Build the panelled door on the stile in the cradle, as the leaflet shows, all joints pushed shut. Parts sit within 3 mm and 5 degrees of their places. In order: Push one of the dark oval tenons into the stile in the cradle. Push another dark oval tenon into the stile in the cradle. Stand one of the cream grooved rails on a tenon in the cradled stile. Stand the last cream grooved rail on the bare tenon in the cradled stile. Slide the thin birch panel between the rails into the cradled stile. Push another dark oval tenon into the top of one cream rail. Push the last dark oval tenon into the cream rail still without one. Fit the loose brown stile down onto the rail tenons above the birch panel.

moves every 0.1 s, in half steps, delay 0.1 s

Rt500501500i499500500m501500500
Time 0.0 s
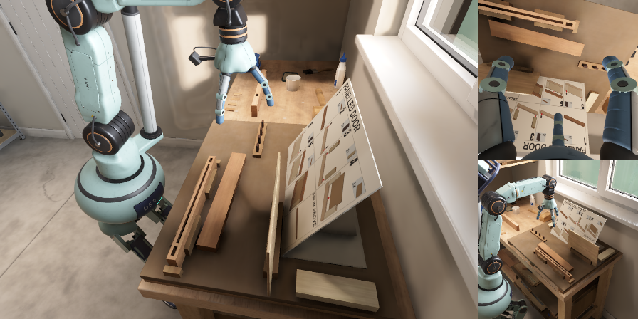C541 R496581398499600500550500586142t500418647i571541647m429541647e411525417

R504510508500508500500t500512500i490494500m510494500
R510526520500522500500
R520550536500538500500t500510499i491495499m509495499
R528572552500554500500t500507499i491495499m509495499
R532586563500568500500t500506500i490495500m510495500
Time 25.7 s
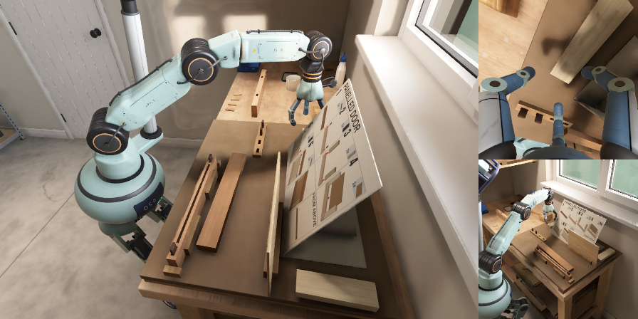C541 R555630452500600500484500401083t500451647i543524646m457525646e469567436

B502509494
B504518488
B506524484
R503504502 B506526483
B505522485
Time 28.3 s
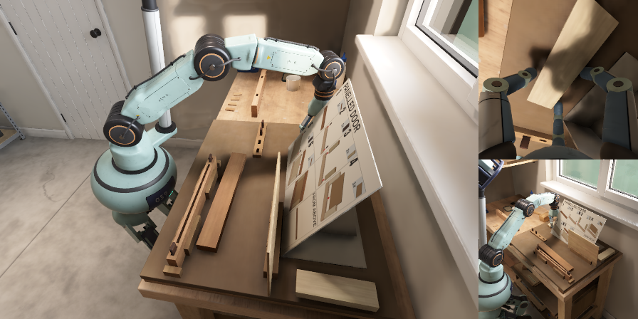C541 R564642445500600500479500402073t500456647i539522646m461523647e479565437

Rt500499499i502500500m510493500
Rt500504499i499497500m501497500
Rt500509498i493494498m504495498
Rt500515497i487491496m506493497
Rt500516496i486490496m510491496
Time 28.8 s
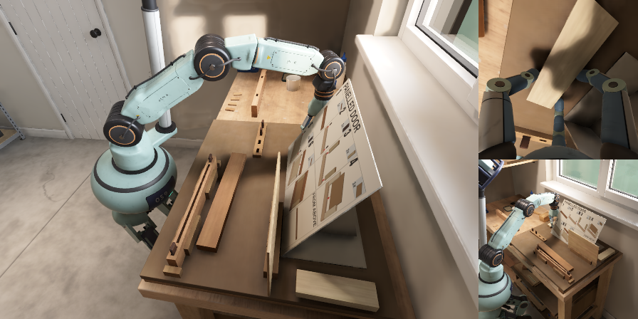C541 R564642445500600500479500402063t500458647i534521647m468520647e479565437

Ri491490497
Rt500514497i495490498m507490497
Ri497489498
hold
R500496500i497489498m504489498
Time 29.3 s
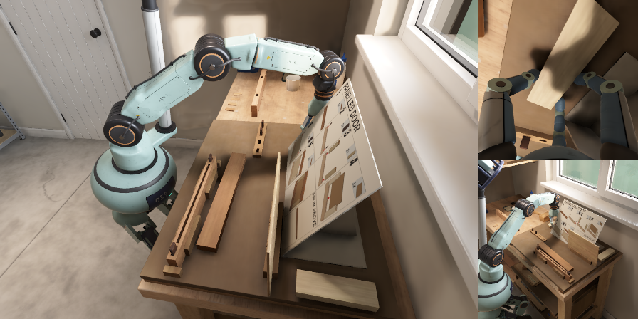C541 R564642445500600500479500402057t500459647i527520645m472520645e479565437

R500476500i492492497m508492497
R500452500503498500500
R499430502508490496500
R499416504515480491500m505492498
R501396511522470485500
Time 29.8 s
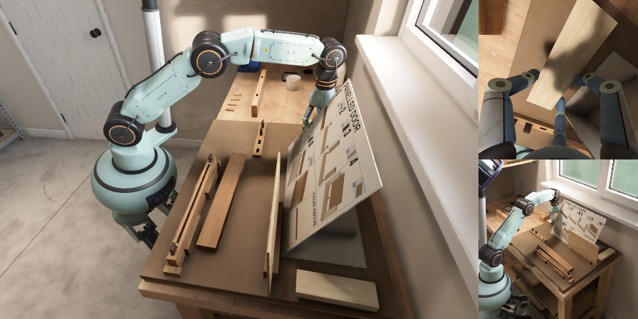C541 R564630445502600504484505401054t500459647i525520645m475520645e477563436

R499386517526464480500i496491498m504491498
R498382519524464476500i495492498m505492498
R494392513520466478500
R486412499516472482500
R473434479514478488500
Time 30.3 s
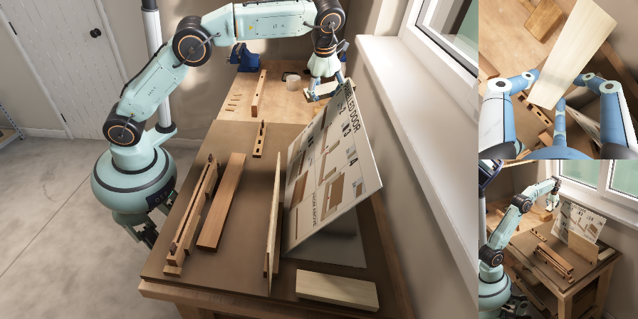C541 R564600449516595528518525405054t500459647i525520645m475520645e468552432

R455456454515482494500
R436474432515484497500
R426490416517486498500
R419498408520488498500
R416502406521490496500
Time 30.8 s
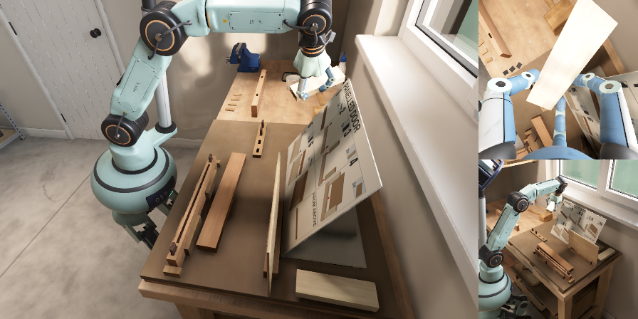C541 R549592433516588544534537414054t500459647i525520645m475520645e455541423

R415502405521494493500
R415502405521498489500
R415502407521502486500
R415502405519506482500
R415502405517512478500
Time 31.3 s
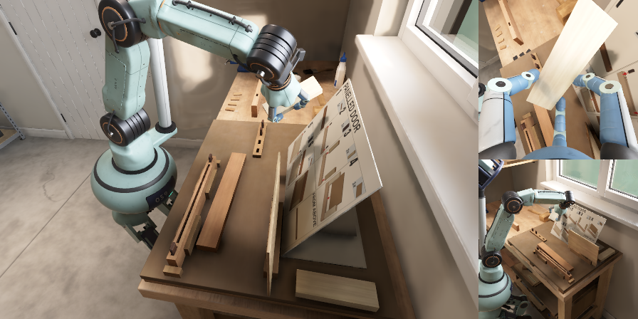C541 R525592408525575562541550423054t500459647i525520645m475520645e438533414

R414502409514516476500
R414504409511518473500
R414504409506522469500
R414504409503526467500
R414504409500530464500
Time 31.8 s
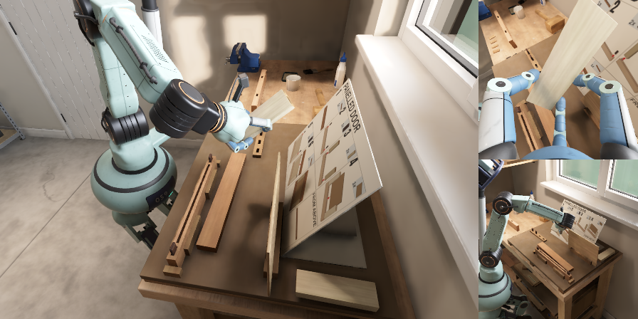C541 R502592382555557562540547421054t500459647i525520645m475520645e424529413

R415502410497530465500
R415504410492532465500
R415504410487534464500
R414504412482536465500
R414504412478536467500
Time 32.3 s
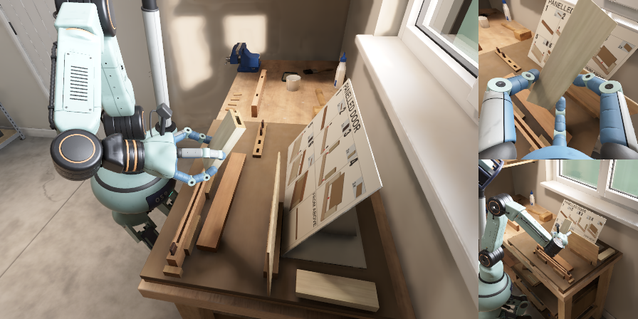C541 R480591357587535536526529408054t500459647i525520645m475520645e417528410

R415504410474536469500
R421506412471536472500
R431512423473532476500
R441522436479526481500
R459538455488522483500
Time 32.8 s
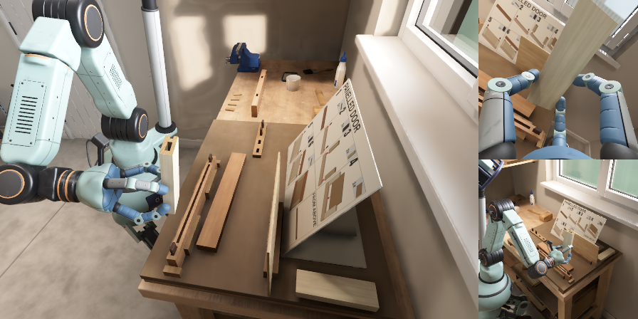C541 R458593333599514499499501400054t500459647i525520645m475520645e411530402

R478554473496518486500
R491572488500516487500
R498582499503514487500
R500570500502510491500i496491498
R500552500501506496500
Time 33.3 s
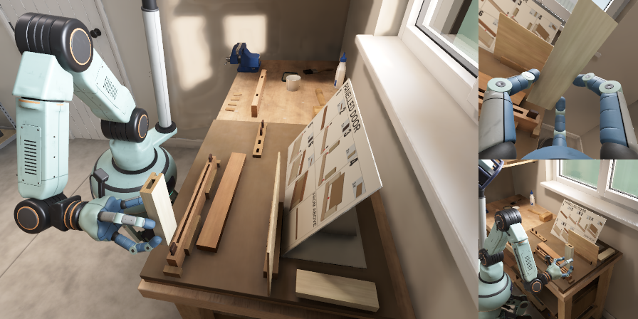C541 R453610327599501483483500401054t500459647i525520645m475520645e408537387

R502528501
hold
hold
hold
R499504502501498498500
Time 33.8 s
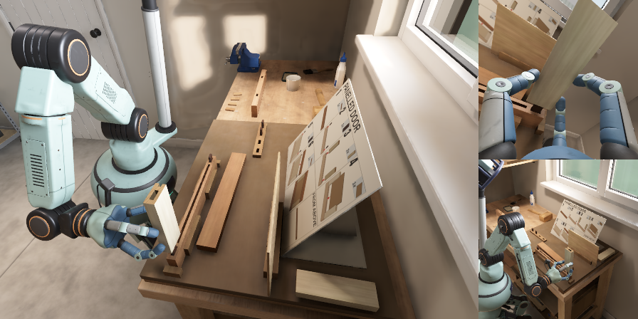C541 R454615327598500481481500402054t500459647i525520645m475520645e407540382

R499508502501498496500
R500510500501498496500
R500510500
R500514500
R500516500
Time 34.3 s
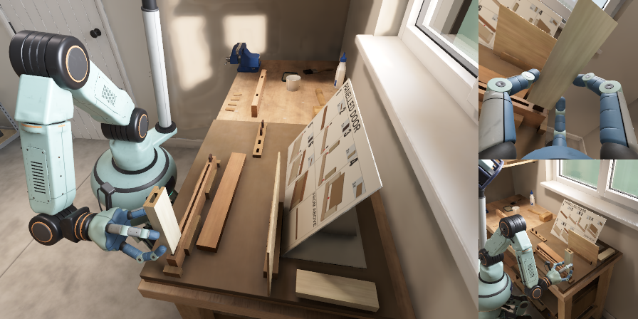C541 R453617328598498483483501401054t500459647i525520645m475520645e407542379

R500510500
hold
hold
R500508500
R500514497
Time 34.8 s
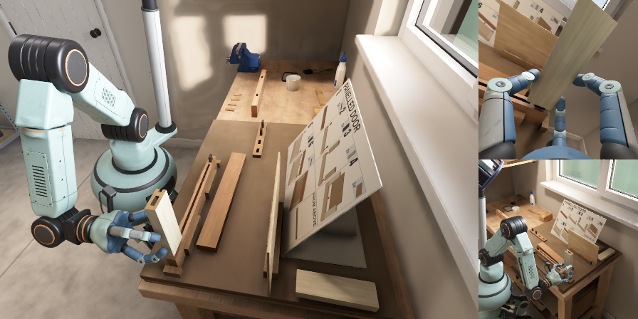C541 R454619328598498483483501401054t500459647i525520645m475520645e407544377

R500516497
R500514500t500511498i496494499m504494499
Rt500504500i499498500m501498500
Rt500499500i501500500m499501500
Rt500497500i503501500m497501500
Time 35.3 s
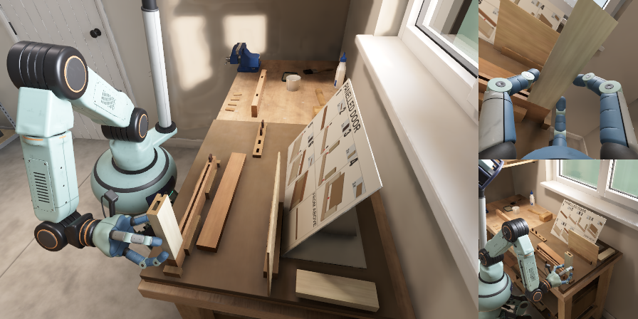C541 R453622328598498483483501401055t500458647i525520645m475520645e407546375

Rt500495500i505502500m495502500
Rt500487499i518507501m482506501
Rt500491499i517505501m483505501
Rt500497499i512503501m487503501
hold
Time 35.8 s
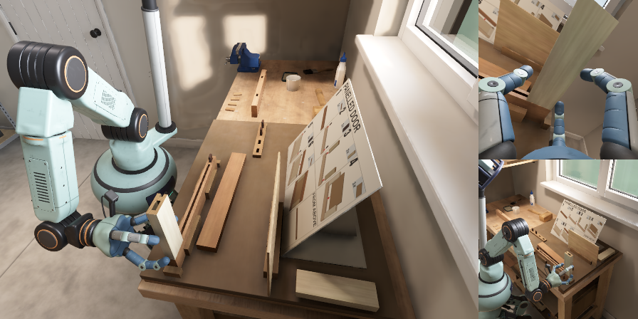C541 R454622328598498483483501401084t500447647i541526646m459526646e407546375

Ri502500500
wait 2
R479500504
R458496508t500501500i499499500m501499500
R461478507t500505500i494496500m506496500
R478456505t500501500i500499500m501499500
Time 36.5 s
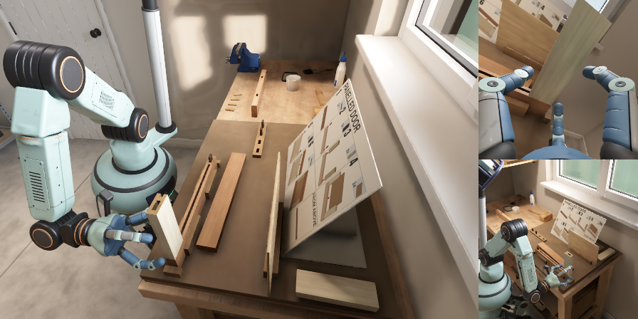C541 R449622328598498483483501402086t500449646i544526647m456526646e404546375

R492426504t500501500i500499500
R499400502t500499500i502501500
R500382503
R500376500
R500382500
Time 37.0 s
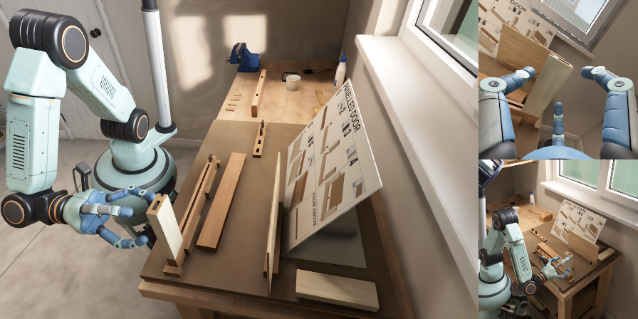C541 R446600329598498483483501402082t500451646i543524647m458524646e405534391

R502388501
R502412501498500499500
R500440500
R498470499
R500492500
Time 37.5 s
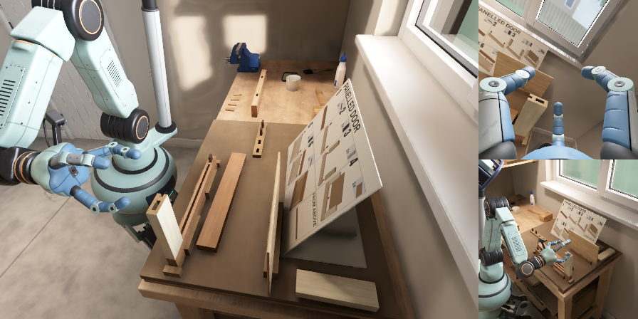C541 R446573329598498483483500401082t500451646i543524647m458524646e409527408

hold
hold
B500500501
B503498509
B507495523
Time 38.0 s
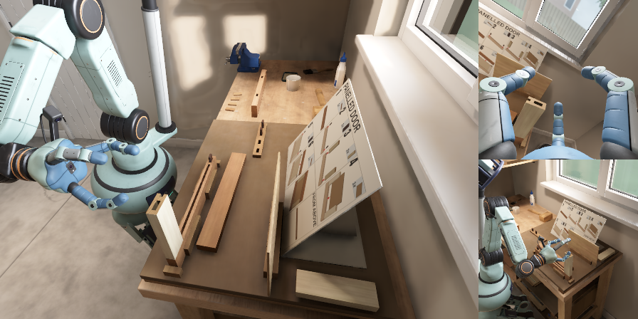C541 R446572329598497483483500401082t500451646i543524647m458524646e409527409

B512493539
B517491553
R501500498 B520489563
B521489567
B521489568
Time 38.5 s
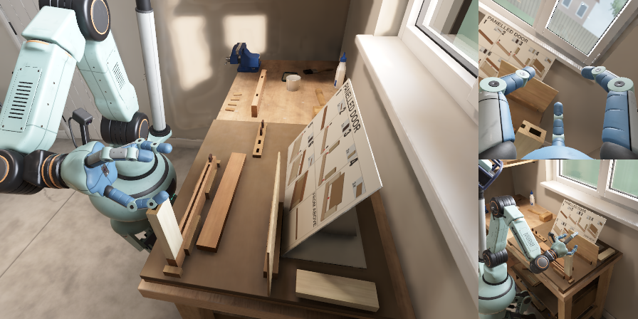C541 R466572329600497498498500400082t500451646i543525647m458524646e416527402

B520490563
B517491554
B513493543
B508495527
B503498511
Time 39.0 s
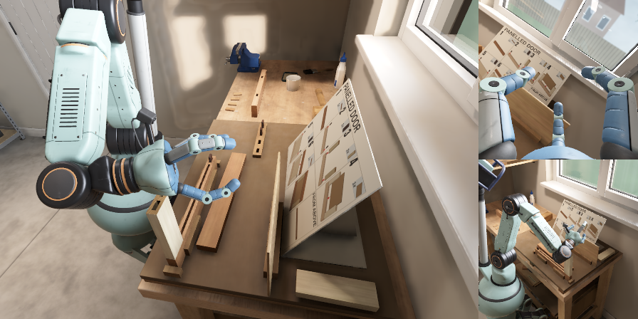C541 R493573335598497521521500402082t500451646i543525647m458524646e428527395

hold
hold
hold
hold
hold
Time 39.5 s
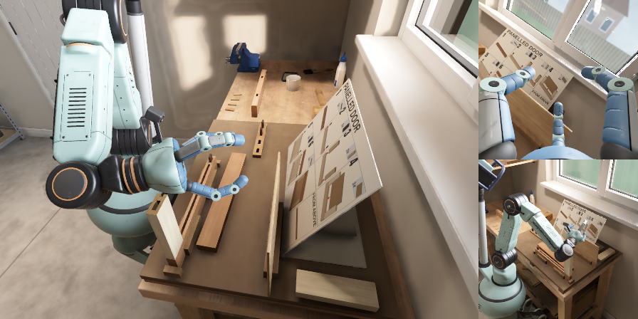C541 R495572336597497523523500403082t500451646i543525647m458524646e429527395

hold
R507490501486494502500
R517478498471488505500
R530464498454480507500
R537458499441474507500
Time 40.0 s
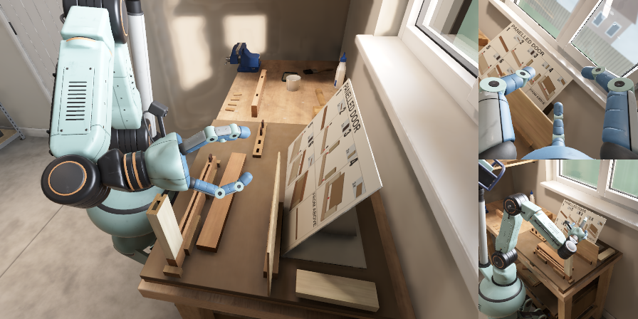C541 R498569336596504529529486405082t500451646i543525647m458524646e430527395

R541464497441472507500
R543478493445472508500
R546504488448470508500
R547532479450466509500
R548554469446462511500
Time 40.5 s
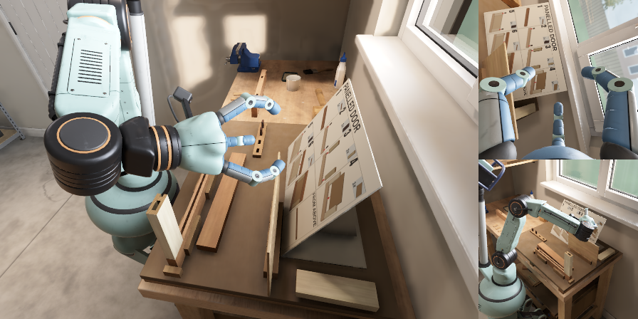C541 R509566334583531546555446437082t500451646i543525647m458524646e433529389

R545566462442460513500
R542570459440458511500
R541572458440456511500
R542574457440454511500
R543574455441452510500
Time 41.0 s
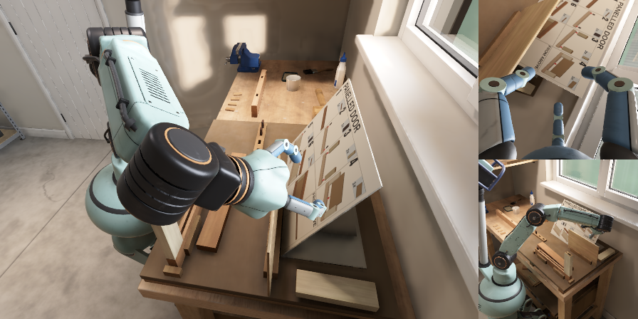C541 R520585324557566548576435500082t500451646i543525647m458524646e444540373

R546576455443448511500
R545576456444448512500
R547578460446446513500
R548582462448442515500
R547584466451442517500
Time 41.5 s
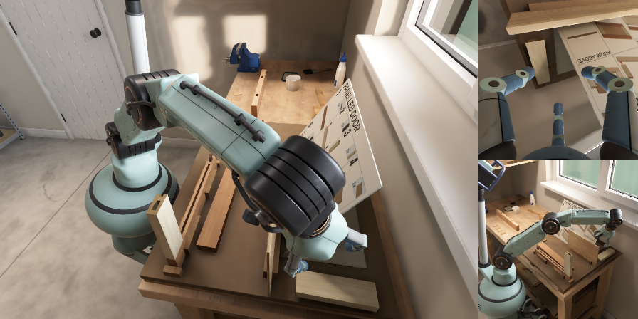C541 R532607312528592528563460567082t500451646i543525647m458524646e459558362

R545588469454442520500
R533580478464450520500
R524572486471458520500
R512560494483472515500
R504544498491486508500
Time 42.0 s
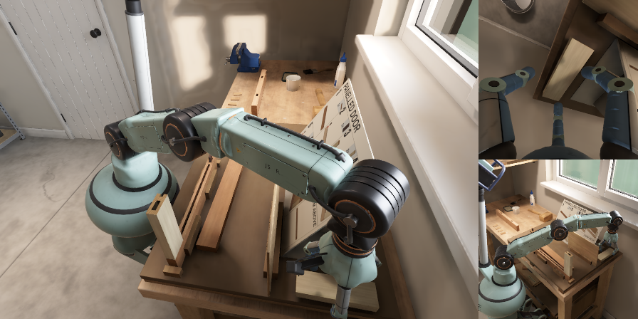C541 R540629305503600502526497596082t500451646i543525647m458524646e474576361

R501524498
R500506500
hold
hold
R505502517
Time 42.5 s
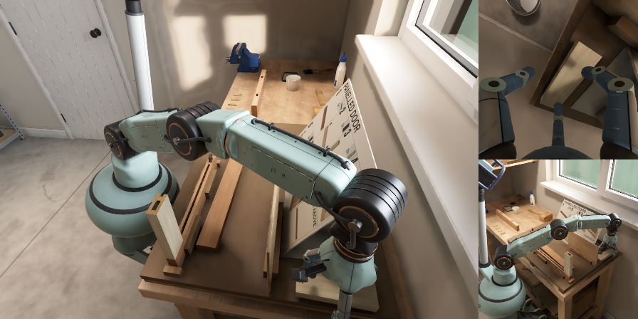C541 R540634304500600500522500597082t500451646i543525647m458524646e475576363

R510504533
R510504539500498500500
R510508533
R506518518
R502528507
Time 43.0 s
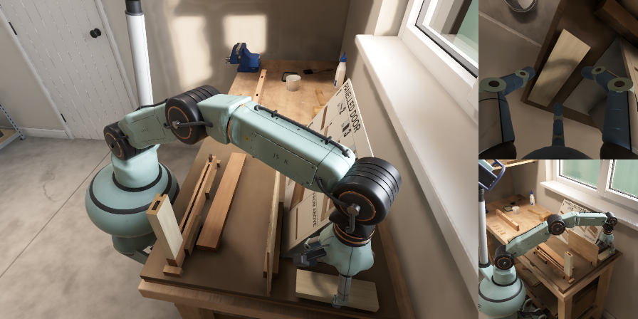C541 R542636312500600500522500598082t500451646i543525647m458524646e475570368

R502532501
R500530500
R500520500
hold
hold
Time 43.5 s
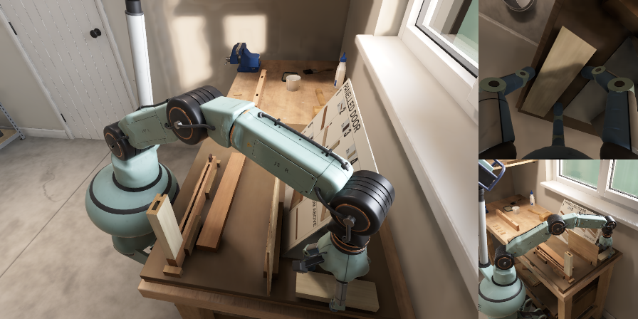C541 R543642313500600500522500598082t500451646i543525647m458524646e476570368

Rt500506500i495497500m505497500
Rt500512500i490494500m510494500
Rt500512500i490494500m510494500
Rt500504500i490494500m510494500
Rt500501500i500499500m504497500
Rt500506499i496496499m503496499
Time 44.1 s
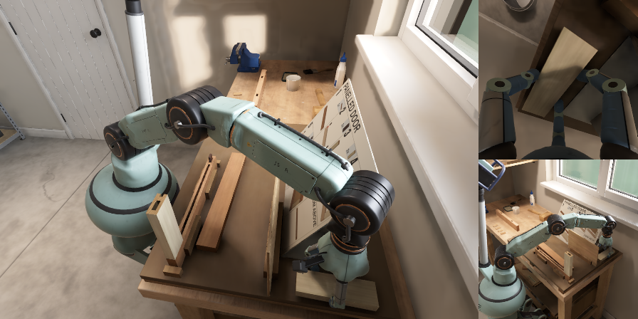C541 R543642312500600500522500598064t500458647i533520647m467520647e476570368

Rt500512497i493494497m506494497
Rt500515496i488491496m510492496
Rt500514497i490491497m509491497
Ri493491498
Rt500512497i496490498m505490498
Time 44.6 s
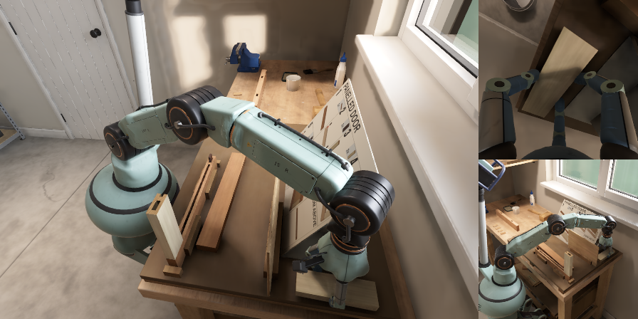C541 R543642312500600500522500598057t500459646i528520645m472520645e476570368

Ri497490498m504490498
hold
R500496500i497490498m503490498
R500476500
R498454499501504498500
R497438498507516491500i498491498m502490498
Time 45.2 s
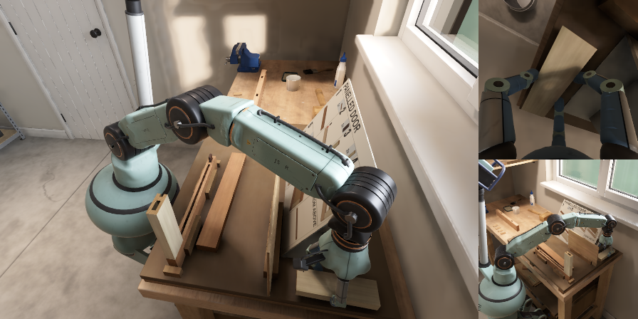C541 R543639312500600500522500598058t500457646i529518645m472518645e476570368

R495428493513530480500
R493414487519544472500
R491402483524554466500i499490499m501490499
R492390478530558462500i492494497m508494497
R490386477534556463500
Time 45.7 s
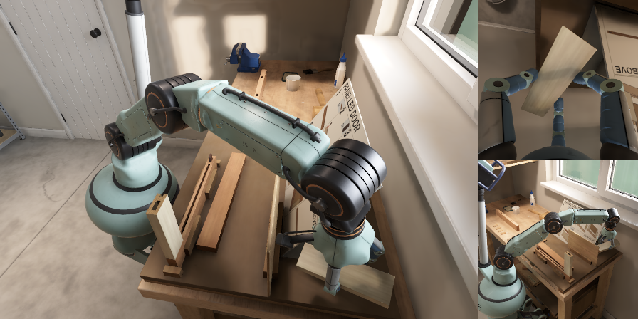C541 R542616309526596511554476581058t500457646i529518645m471518645e467562366

R489388476537554463500
R489390476540552463500i495493498m506492498
R482386478543550462500
R471388479547548466500i497492499m503492499
R454400484552546470500
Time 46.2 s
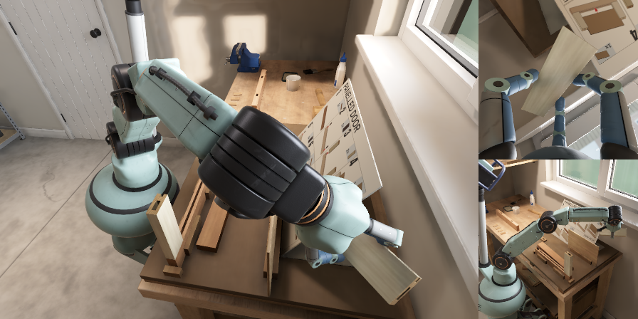C541 R539584303564574520567433531054t500458646i526519644m475519645e454553363

R439412490558546472500
R426432500563546476500i497491498m503491498
R415452507567544479500
R410472513569542480500
R411488516570542479500i495494498m505494498
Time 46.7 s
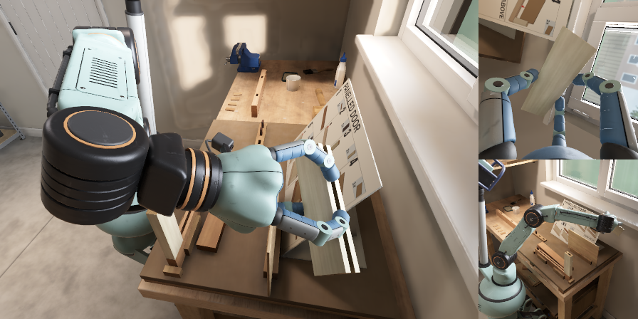C541 R521564302588543520548422459055t500457646i526518645m474518645e439540371

R411498519570542479500
R413504520569542478500
R418510520564540477500
R421514519563538476500
R430518518557534476500
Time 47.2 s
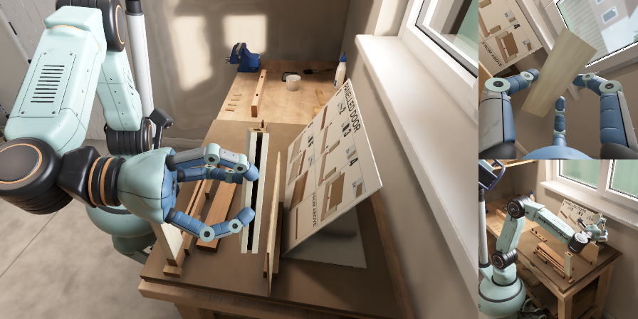C541 R497563307599514500505461408054t500458646i525519645m475519645e429529388

R440522514550528476500
R459526511540520481500t500513498i496492498m505492498
R481524505527512488500
R493516502515506494500
hold
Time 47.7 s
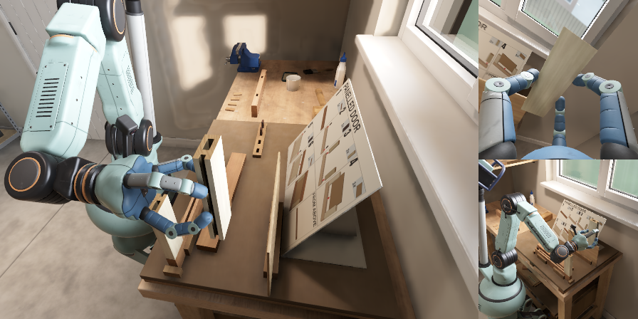C541 R485569309598500481481500402054t500458647i525519645m475519645e427526397

hold
hold
B500501500
B499503500
Ri497491498m504492498 B497507500
R499498502 B496511500
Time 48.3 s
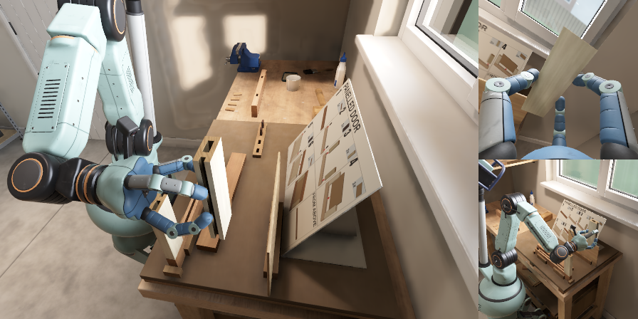C541 R485569310598500481481500402054t500458647i525519645m475519645e427526397

B494514500
B493517499
B492521499
B491524500
B490527500
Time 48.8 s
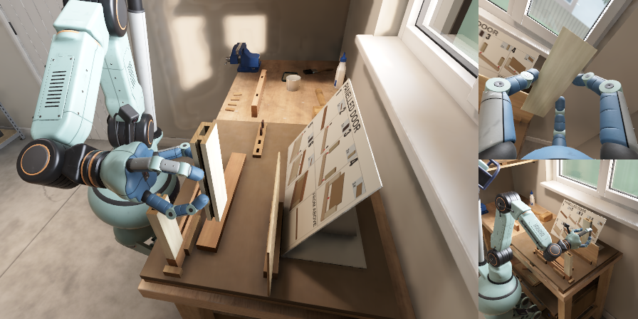C541 R483569320598500481481500402054t500458647i525519645m475519645e425526406

B489529500
B488531500
B488532500
B487534499
B486537499
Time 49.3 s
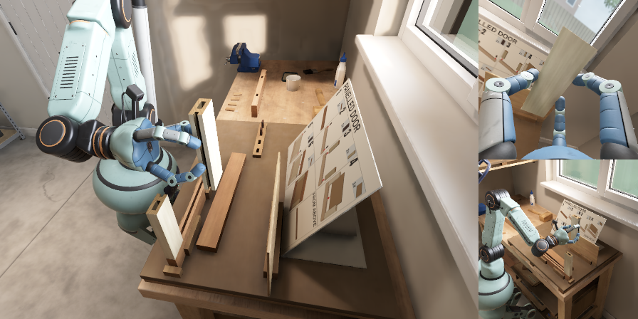C541 R480569337598500481481500402054t500458647i525519645m475519645e422526423

B486538500
B486538500
B486538499
B485538499
B485538500
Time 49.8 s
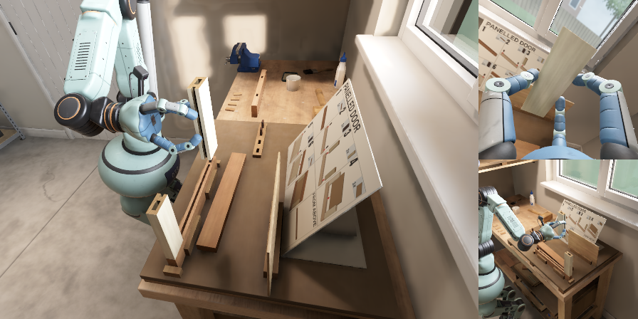C541 R476569359598500481481500402054t500458647i525519645m475519645e419526445

B486538500
B487536500
B487535499
Rt500514497i497491498m503491498 B487534499
B488532500
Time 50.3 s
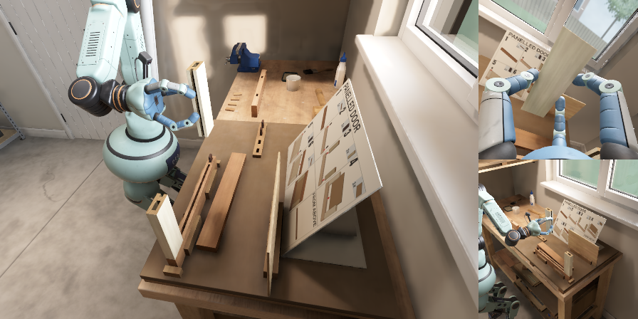C541 R472569380598500481481500402054t500458647i525519645m475519645e415526467

B488530500
B489527500
B491524500
B492521500
B493518499
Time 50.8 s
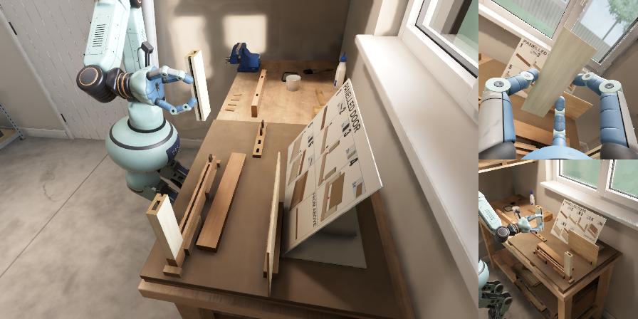C541 R469569397598500481481500402054t500458647i525519645m475518645e412526483

B494515499
B496512500
B497509500
B498505500
hold
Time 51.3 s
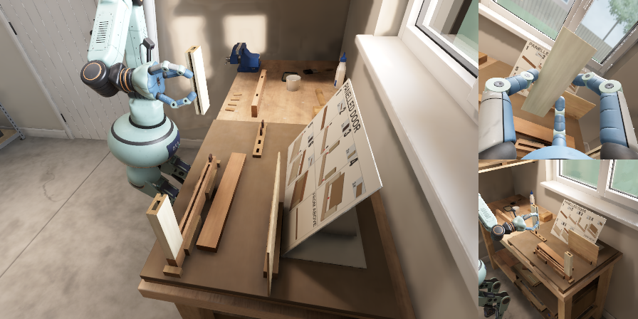C541 R468569404598500480480500402054t500458647i525519645m475518645e411526491

hold
hold
hold
hold
hold
hold
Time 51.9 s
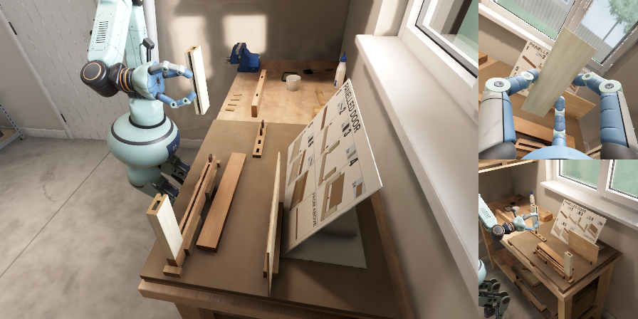C541 R468569404598500481481500402054t500458647i525519645m475518645e411526492

R500528500i498490498m502492498
R498560499
R500590497
R501612496i495494498m505494498
R500616497
